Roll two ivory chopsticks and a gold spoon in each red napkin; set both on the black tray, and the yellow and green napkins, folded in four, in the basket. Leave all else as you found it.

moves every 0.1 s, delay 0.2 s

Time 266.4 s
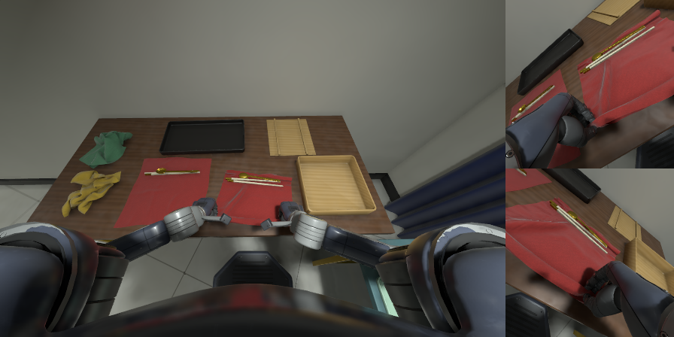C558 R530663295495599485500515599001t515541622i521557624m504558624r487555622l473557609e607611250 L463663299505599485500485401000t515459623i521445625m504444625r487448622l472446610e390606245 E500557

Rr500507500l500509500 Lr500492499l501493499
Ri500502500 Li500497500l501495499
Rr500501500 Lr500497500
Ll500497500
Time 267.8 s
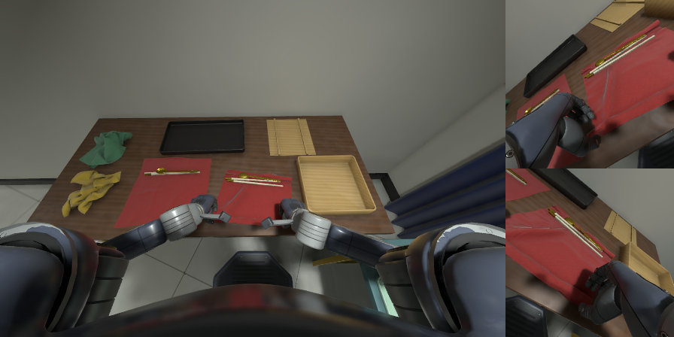C558 R530657296495599488500512599031t515524625i521570625m504570625r487571622l473572610e607612250 L464657300505599488500488401031t515477624i521430625m504430625r488429621l472427609e390605245 E500557

R501495533e483514505 L508496534
R501495537 L509497539
R501496538 L509497541
R501497536 L508498538
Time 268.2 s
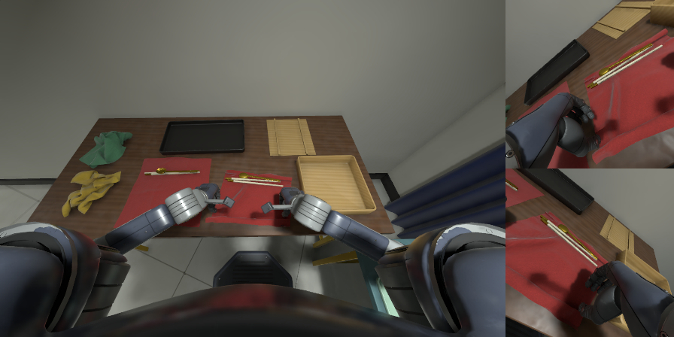C558 R530653307495599488500512599031t515524625i521570625m504570625r487571622l473572610e602616252 L466654311505599488500488401031t515477624i521430625m504430625r488429621l472427609e396612252 E500557

R501497533t500499500l500501500 L507499535
R501498528 L506500531502500500500
R501500525503501500500t500498500i500502500m500502500r500501500l500502500 L506501527503501500500t500499500r500501500l500501500
R501500523504501499500t500499500 L505503526504502500500t500495499i500502500m500501500
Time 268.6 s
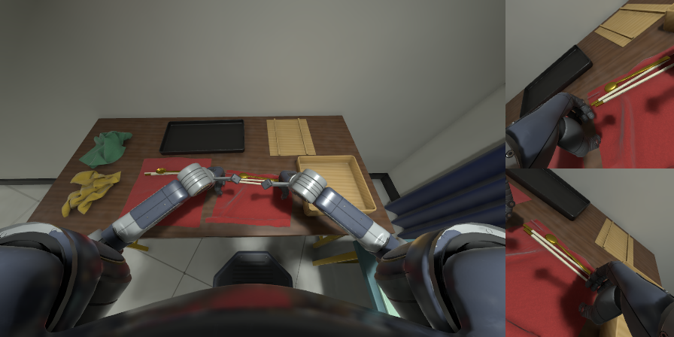C558 R530652323495599488500512599031t515524625i521570625m504570625r487571622l473572610e594620258 L470653328505599487499487401031t515477624i521430625m504430625r488429621l472427609e404617263 E500557

R501500522505502499500t500498500i500502500m500502500r500502500l500502500 L504505526505502499500t500499500i500499500m500499500e502496514
R501501521505502499500 L504506525506502499500t500496500i500502500m500501500
R501501520505502499500t500498500i500502500m500502500r500502500l500502500 L504506523506503500500t500502500i500499500m500499500l500501500
R501501517505502499500 L504506519505503500500t500497500i500502500m500501500
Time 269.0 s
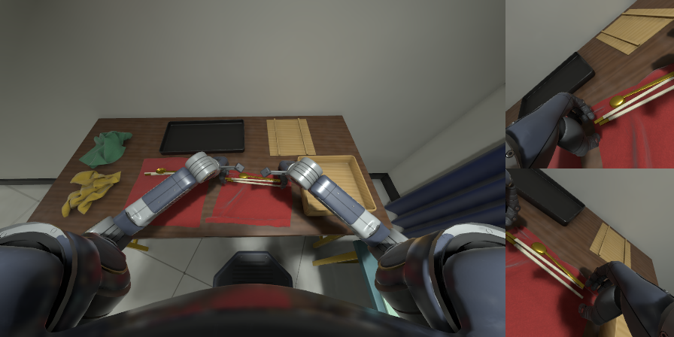C558 R530652334496600492502508600035t515522625i521572625m504572625r487572622l473574610e592621264 L472655340505600491497492400028t515474624i521431625m504430625r488430621l472428609e407616271 E500557

R501501514505502500500t500498500r500502500 L503506516505502500500t500502500i500501500
R501500509504501500500r500501500 L502504511504502500500i500501500
R500500505503501500500t500499500 L501502506
R500500502 L500501503
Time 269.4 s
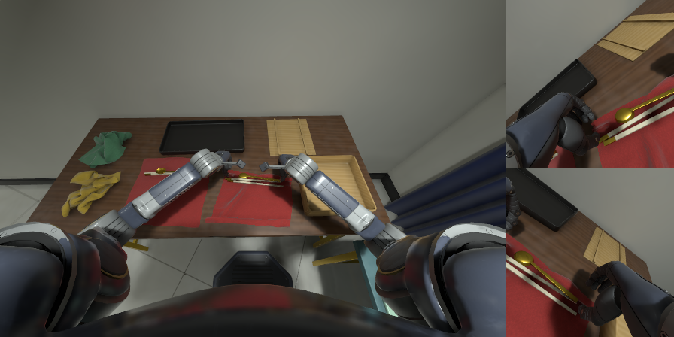C558 R531653342497600499505501600039t515520625i521574625m504574625r487574622l473576610e590620267 L474658350504600499493499400027t515473624i521432625m504431625r488430621l472429609e409615274 E500557

L500500500501500499500
hold
hold
L501503500
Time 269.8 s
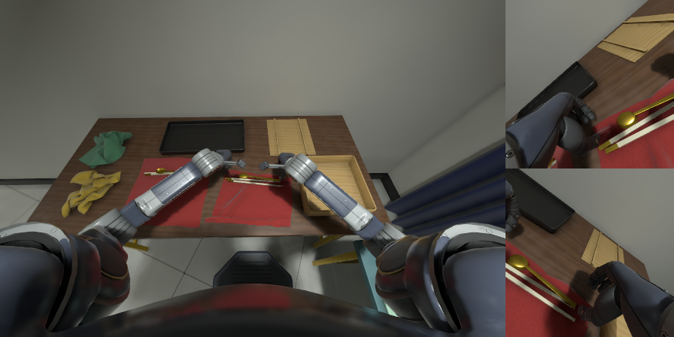C558 R531653344497600501506499600039t515520625i521574625m504574625r487575622l473576610e590621267 L474659352505600500492501400029t515475624i521432625m504431625r488430621l472429609e409615274 E500557

L502508502
L502511502
L502511501
L501510500e501499502
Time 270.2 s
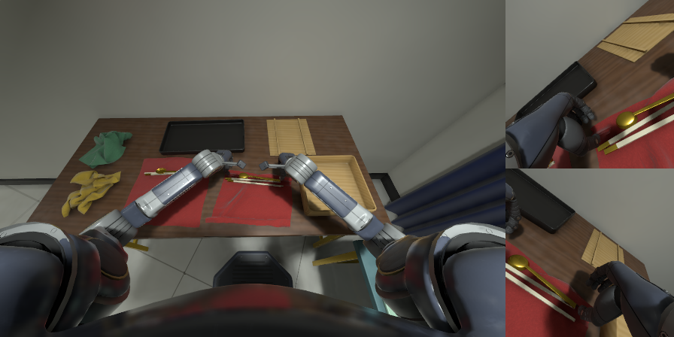C558 R531653344497600501506499600039t515520625i521574625m504574625r487575622l473576610e590621267 L475661352505600501492501400029t515475624i521432625m504431625r488430621l472429609e409616274 E500557

L500508500e500499502
L500506499
L500505499
L500504499
